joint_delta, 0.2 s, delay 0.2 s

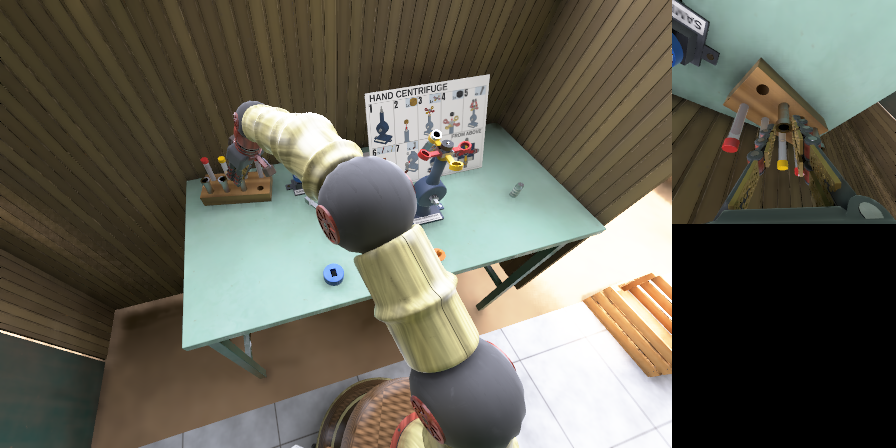R joints -45 30 21 62 18 41 -33, 589 632 104, 19 46 -87, -92 38 0, 25. Torso joints 52. Base. Camera 48 214 713, 57 13 -81, 22 -98 0

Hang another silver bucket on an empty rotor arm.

R499488473485480550531494
